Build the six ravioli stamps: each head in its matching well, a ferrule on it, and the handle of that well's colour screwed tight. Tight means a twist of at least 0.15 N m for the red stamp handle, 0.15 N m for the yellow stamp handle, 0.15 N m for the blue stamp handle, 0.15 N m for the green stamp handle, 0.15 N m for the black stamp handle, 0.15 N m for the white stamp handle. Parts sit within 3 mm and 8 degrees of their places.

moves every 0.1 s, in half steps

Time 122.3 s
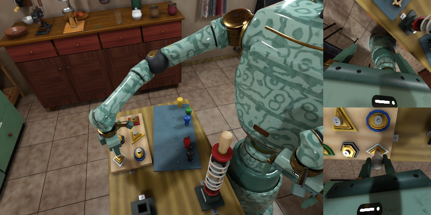C545 R440682368500600500547500412033e489605417 L581653312497600498436500577110e625586256

R500498500500528500500e498492498
R500498500500574500500
R500500502502606500500
R500500500502616500500
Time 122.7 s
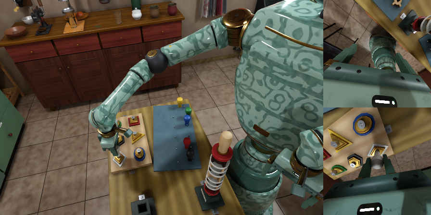C545 R440682367500600500490500401033e488604416 L581653312497600498436500577110e625586256

R502500502502616502500e496490500
R502500502500618502500
R500500502500618500500
R500500502502616498500
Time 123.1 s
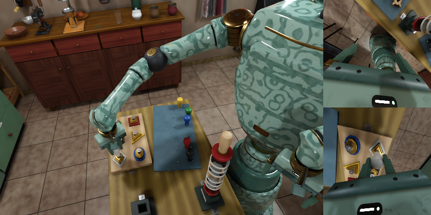C545 R440682367500600499416499446033e488602417 L581653312497600498436500577110e625586256

R500500502502616500500
R502500502502616500500e498490496
R502500502500616500500
R500500500500618500500
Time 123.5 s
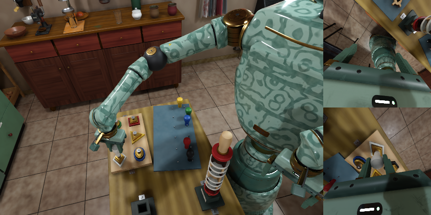C545 R440683368500600500402500520033e487601416 L581653312497600498436500577110e625586256

R500500500500618500500
R502500500500616500500
R502500500500616500500e497490494
R502500502500616500500
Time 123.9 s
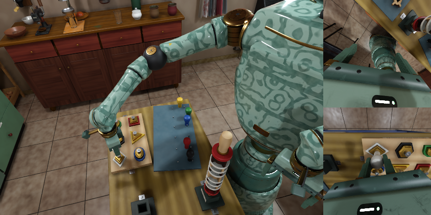C545 R440683368500600500455500589033e487600415 L581653312497600498436500577110e625586256

R502500500500618500500
R500500500500616500500
R500500500500618500500e499490492
R500500502500618500500
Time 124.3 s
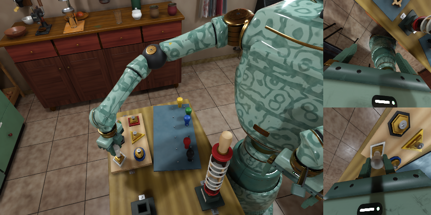C545 R440683368500600500551501586033e487598414 L581653312497600498436500577110e625586256

R502500502502618500500
R502500500502620500500
R500500500500594500500
R500500502498548500500
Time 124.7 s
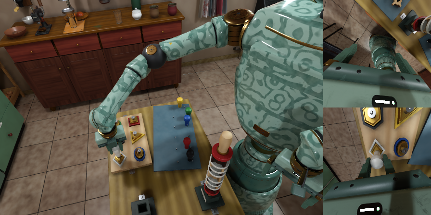C545 R440683367500600500594500535034e487597413 L581653312497600498436500577110e625586256

hold
hold
R500498500500502500517
hold
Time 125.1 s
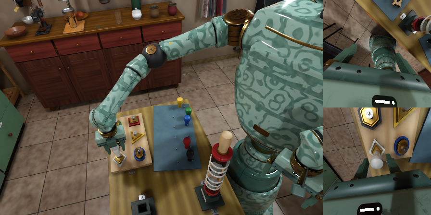C545 R440683368500600500596500529050e487597414 L581653312497600498436500577110e625586256

R500498500
hold
R500496500
R500482500e496482502
R502464500
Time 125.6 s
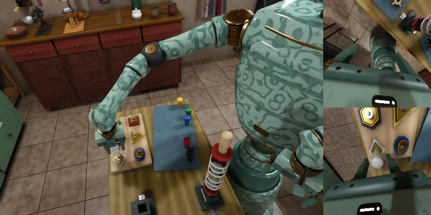C545 R440681368500600500596500528050e486595414 L581653312497600498436500577110e625586256

R504442502
R512430501
R536448500500494500500
R562478501502484500500
